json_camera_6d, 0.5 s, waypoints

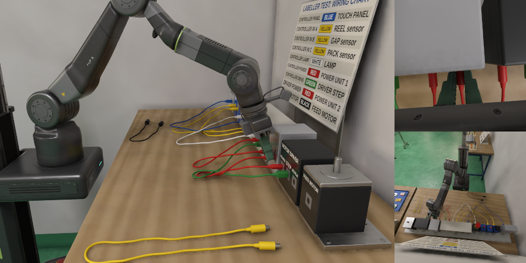R 193 61 864, 34 89 30, 6 30 -95, 11. Base. Camera 1242, -1 -95 -30
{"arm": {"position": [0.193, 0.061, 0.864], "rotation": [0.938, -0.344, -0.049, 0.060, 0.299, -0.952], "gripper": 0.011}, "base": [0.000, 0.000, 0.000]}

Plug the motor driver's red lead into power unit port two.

{"arm": {"position": [0.191, 0.060, 0.864], "rotation": [0.938, -0.343, -0.049, 0.060, 0.299, -0.952], "gripper": 0.023}, "base": [0.000, 0.000, 0.000]}
